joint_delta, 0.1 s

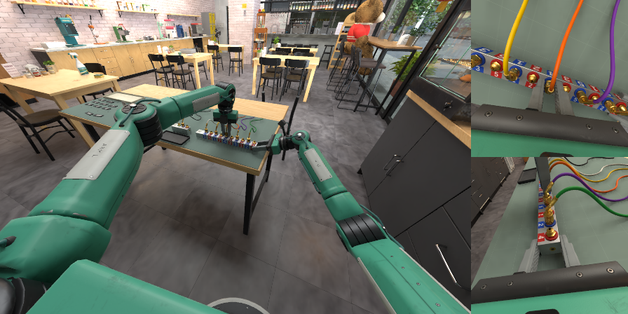R joints 57 4 -36 56 -91 65 -61, 769 89 20, 12 92 -38, 99 -13 0, 35. L joints 95 22 -96 47 -84 90 27, 796 249 50, -1 0 -100, 5 -100 0, 18. Torso joints 475. Camera 139 23 473, 74 20 -64, 26 -97 0

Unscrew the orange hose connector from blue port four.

R500500501500501501500490 L497501508503492503223500
